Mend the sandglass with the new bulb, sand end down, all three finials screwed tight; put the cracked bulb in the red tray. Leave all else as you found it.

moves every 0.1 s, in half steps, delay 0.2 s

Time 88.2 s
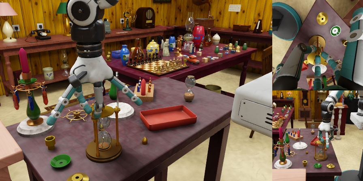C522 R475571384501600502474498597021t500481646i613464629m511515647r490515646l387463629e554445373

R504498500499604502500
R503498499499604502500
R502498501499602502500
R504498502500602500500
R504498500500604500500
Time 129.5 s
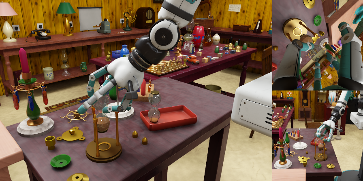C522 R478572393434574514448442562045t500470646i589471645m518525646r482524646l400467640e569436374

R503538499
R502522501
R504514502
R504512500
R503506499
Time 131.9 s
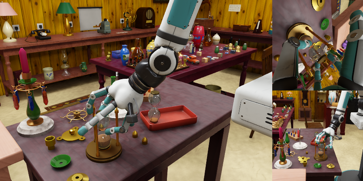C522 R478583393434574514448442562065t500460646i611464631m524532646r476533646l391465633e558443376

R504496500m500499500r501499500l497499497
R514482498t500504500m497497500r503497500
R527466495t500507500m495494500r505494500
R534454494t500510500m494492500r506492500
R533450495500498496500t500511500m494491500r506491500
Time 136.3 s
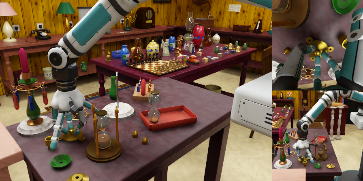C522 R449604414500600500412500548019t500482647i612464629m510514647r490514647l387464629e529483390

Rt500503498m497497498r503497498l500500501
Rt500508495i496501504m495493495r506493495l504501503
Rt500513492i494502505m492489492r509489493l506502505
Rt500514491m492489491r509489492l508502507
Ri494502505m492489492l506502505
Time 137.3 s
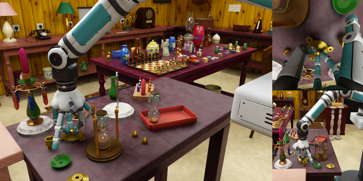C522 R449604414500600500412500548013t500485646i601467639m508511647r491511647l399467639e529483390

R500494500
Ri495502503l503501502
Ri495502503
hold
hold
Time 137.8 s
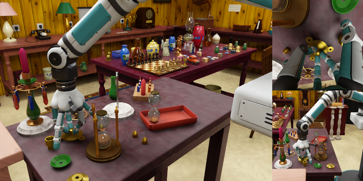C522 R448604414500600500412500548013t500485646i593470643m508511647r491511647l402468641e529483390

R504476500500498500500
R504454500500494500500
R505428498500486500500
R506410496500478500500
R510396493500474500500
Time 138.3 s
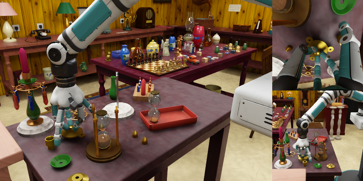C522 R449598414500600500411500545013t500485646i590471645m508511647r491511647l403469642e531477389

R515392492500472500500
R524394487500470500500
R532398479500470500500
R544408472498470499500
R555422462498470499500
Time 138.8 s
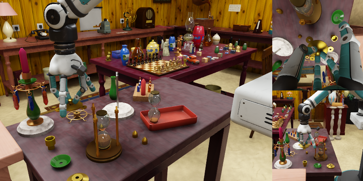C522 R452570411499600500402499520013t500485646i590471645m508511647r491511647l403469642e542459385

R565446455500470500500
R571474451501470498500
R573506452501468498500
R567528456500470500500
R550540468498476499500
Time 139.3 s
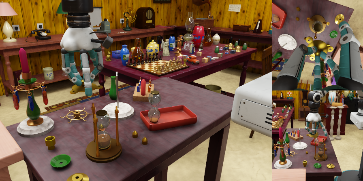C522 R469556400500600500400500491013t500485646i590471645m508511647r491511647l403469642e557444378

R531540481498482499500
R515524492
R505504498500498500500
hold
hold
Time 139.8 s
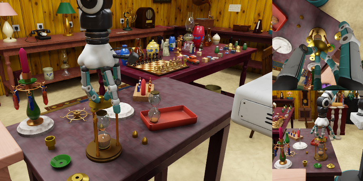C522 R478565394500600500403500474013t500485646i590471645m508511647r491511647l403469642e559442377

R503498499
R503504499
R503508499500498500500
R503508499
R503508499
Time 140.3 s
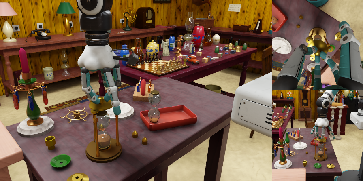C522 R478567394500600500404500474013t500485646i590471645m508511647r491511647l403469642e558443377

R503508499
R502508501
R502508501
R504506500
R504506500
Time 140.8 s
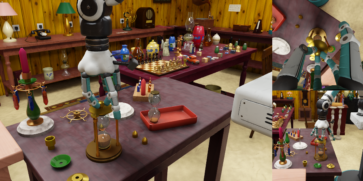C522 R477570394500600500404500473013t500485646i590471645m508511647r491511647l403469642e556444377

hold
hold
hold
R503498499t500507496m496494496r504494496
Rt500501500m500499500r500499500
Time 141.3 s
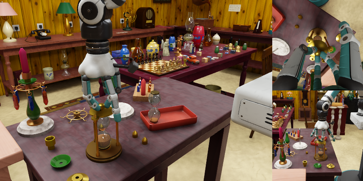C522 R478571394500600500404500473013t500485646i590471645m508511647r491511647l403469642e556444377

Rt500499500m500501500r500501500
Rm500501500r500501500
Rt500500499m500501499r500501499
Rt500499499m501501499r499501499
Rt500496500m503504500r497504500
Rt500493500i511496493m504506500r496506500l492497495
Rt500495500i516495490l489496491
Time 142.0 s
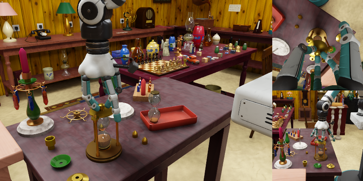C522 R478571394500600500404500473019t500482646i590471645m510514646r490514646l403469642e556445377

Rt500498500i516495489m502503500l488496491
Ri512496491l491497492
Ri509497493l494498495
hold
Ri503499497l498499498
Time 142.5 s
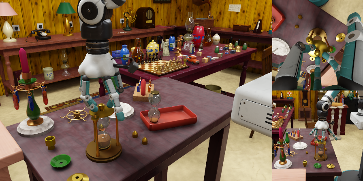C522 R478571394500600500404500473030t500477646i609465632m513518647r486519646l390464631e556445377

hold
hold
Ri501499499l499500499
hold
R503500499
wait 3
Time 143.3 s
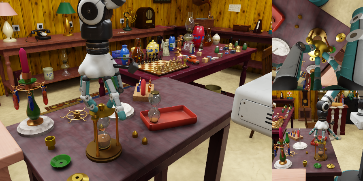C522 R478572394500600500404500473030t500477646i613463629m513518647r486519646l387463629e556445377

R504476502502502501500
R504450502502508501500
R504424500500526500500
R504408500500548500500
R505398503500560500500
R507396503500562500500
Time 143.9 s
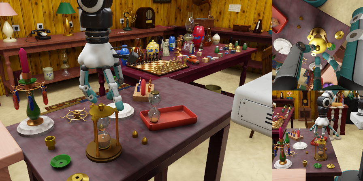C522 R478559394500600500401500488030t500477646i613463629m513518647r486519646l387463629e563439376

R511396505500562500500
R512396508498564499500
R515396511498564499500
R520400514500564500500
R528406520500564500500
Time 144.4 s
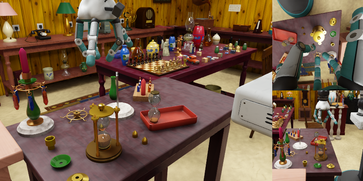C522 R480531395500600500411500546030t500477646i613463629m513519647r486519646l387463629e575433374

R533416524500562500500
R536442528500554500500
R538474528500546500500
R539512529500546500500
R539542531500552500500
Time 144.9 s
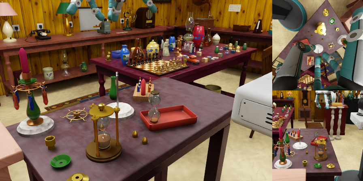C522 R488510402499600500450500587030t500477646i613463629m513519647r486519646l387463629e585430373

R538568528500558500500
R533588524500564500500
R526596521500568500500
R521598516500568500500
R518600513500566500500
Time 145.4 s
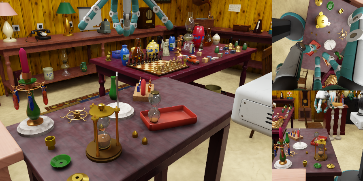C522 R497527409500600500503500600030t500477646i613463629m513519647r486519646l387463629e586430375

R517600510500564500500
R515600509502564501500
R512600508502562501500
R509600504499556502500
R509600504499546502500
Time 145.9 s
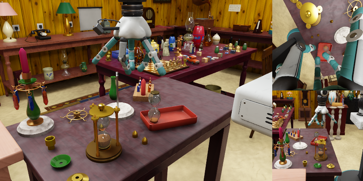C522 R500556413500600500562500579030t500477646i613463629m513519647r486519646l387463629e575434380

R509600504502526501500
R507600503502508501500
R504598502
R504592502
R504574502
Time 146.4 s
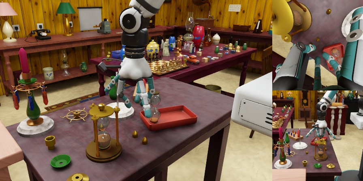C522 R502584414501600500581500558030t500477646i613463629m513519647r486519646l387463629e560444388

R504552500
R504526500
R503506499
hold
hold
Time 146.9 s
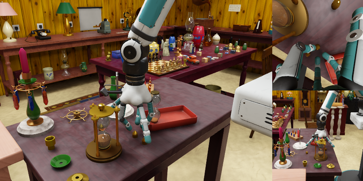C522 R502600414500600500581500559030t500477646i613463629m513519647r486519646l387463629e552451391

R502514501500502500500
R500532500
R500534500
R500524500
hold
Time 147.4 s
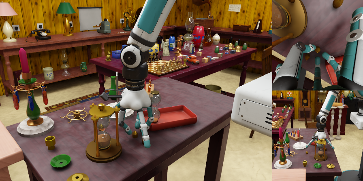C522 R502605414500600500582500558030t500477646i613463629m513519647r486519646l387463629e549455393

R504500500
hold
R502498501
Rt500501500m499499500r501499500
Rt500505500m497496500r503496500
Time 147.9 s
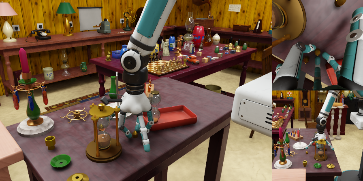C522 R502607414500600500581500558030t500477646i613463629m513519647r486519646l387463629e548456393

Rt500508500m495493500r505493500
Rt500510500m494491500r506491500
Rt500502499m498497499r502498499l501500501
Rt500506496i496502503m496495496r504495496l504501503
Rt500511492i494502505m494492493r506491493l506502505
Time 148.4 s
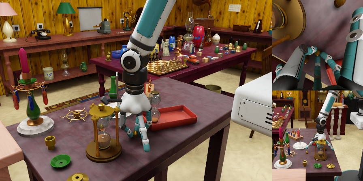C522 R502607414500600500581500558015t500484647i613463629m509512647r490513648l387463629e548456393

Rt500513493i494502505m493491494r507490494l506502505
Ri494502505l506502505
R503498499i494502505l506502505
Ri494502504l506502504
Ri494502504l506502504
